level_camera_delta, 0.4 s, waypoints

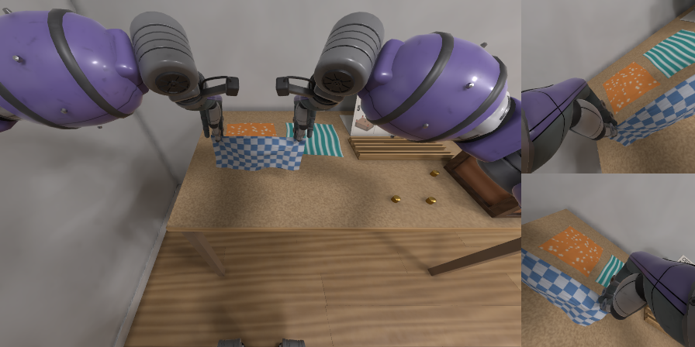R 97 267 366, 0 100 0, -1 0 100, 0, tips 14 39 123, 21 44 124, 8 47 125, -13 47 122. L -108 266 366, 0 100 0, 1 0 -100, 0, tips 15 -39 126, 21 -50 125, 8 -48 126, -13 -47 122. Base. Head 0 49. Camera 523, 0 75 66, 100 0 0

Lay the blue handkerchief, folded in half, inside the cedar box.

R500500500500501500500t504527488i497485492m498491495r500501500 L500500500500501500500t504464482i498518491m497510494r500500500 B500466500 E501500
